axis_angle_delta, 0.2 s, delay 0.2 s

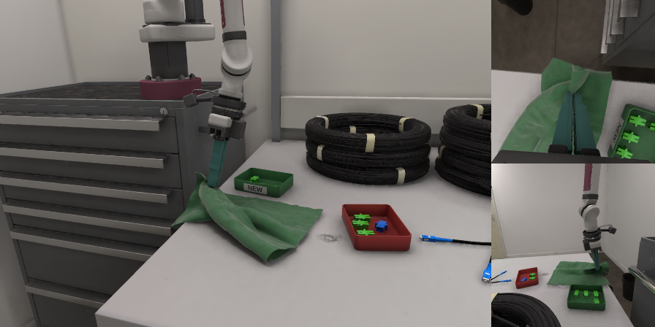R 344 -29 822, -1 -26 -97, -67 71 -18, 2. Camera 978 -285 1085, -84 44 -32, 47 88 -3

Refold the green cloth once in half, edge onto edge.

position: -2.3 1.0 -3.6; rotation: -0.89 0.45 0.00 5.2; gripper: 0.0
